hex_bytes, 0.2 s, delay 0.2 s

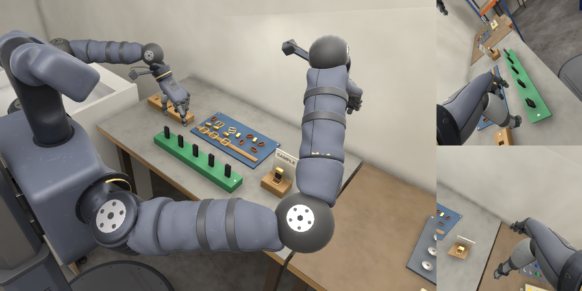R 281 469 657, 0 100 0, 73 0 68, 96, tips 15 -12 123, 21 106 124, 4 106 125, -13 107 122, -28 104 102. L -127 694 931, -1 100 -1, -79 0 62, 51, tips 15 -3 124, 15 -94 126, 6 -43 74, -10 -41 66, -21 -39 59. Base. Camera 802, 2 66 75, 100 -3 0

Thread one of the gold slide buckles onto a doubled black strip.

8008008008008008000008008008008008008008008008008008008008008008006397228FE80E7DD7A1B8F8067B87D981186F7A6800800800800800800800800800800800800
